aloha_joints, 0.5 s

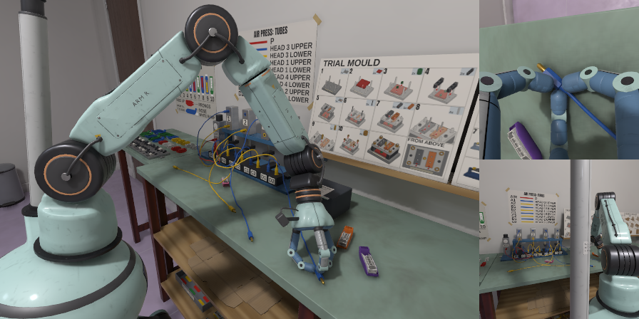R joints 29 35 106 -45 45 -46, 314 -355 7, -33 -47 -82, 48 66 -57, 10, tips 0 -15 132, 12 6 133, -10 5 134. Torso joints 202. Base. Camera -111 -610 438, 60 73 -34, 77 -64 -2
[0.502, 0.603, 1.845, -0.779, 0.778, -0.811, 0.07, 0.000, -0.015, 0.132, 0.012, 0.006, 0.133, -0.010, 0.005, 0.134, 0.202, 0.000, 0.000, 0.000]

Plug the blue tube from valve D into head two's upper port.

[0.505, 0.572, 1.851, -0.765, 0.795, -0.837, 0.00, 0.000, -0.010, 0.130, 0.007, 0.004, 0.129, -0.006, 0.003, 0.130, 0.202, 0.000, 0.000, 0.000]
